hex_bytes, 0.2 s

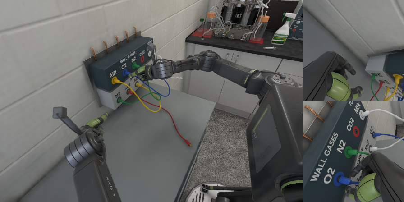R -113 416 678, -91 38 17, 30 33 90, 13, tips 15 27 124, 15 66 125, 6 43 74, -10 40 67, -21 38 60. L -197 410 379, 28 27 92, 80 -60 -7, 17, tips 15 -24 124, 15 -69 125, 7 -43 74, -10 -40 66, -21 -39 59. Base. Camera 694, -3 66 75, 100 4 0

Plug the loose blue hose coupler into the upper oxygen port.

8027F880E800800800DF8800800800800800800800800800800800800800800800800800800800800800D37800800800800800800800800800800800800800800800800800800
